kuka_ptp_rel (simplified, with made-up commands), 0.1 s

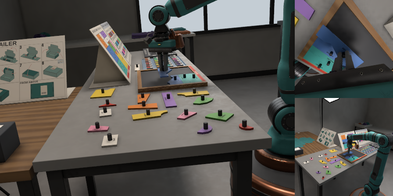R joints 0 -6 115 0 70 110, 577 1 73, 0 0 -100, 94 -34 0, 11. Camera 378 1248 331, 21 -93 -30, -98 -19 -9

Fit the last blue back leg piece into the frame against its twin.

PTP_REL {A1 0.04, A2 0.05, A3 0.20, A4 0.00, A5 -0.26, A6 -0.04}
GRIP(0.0)
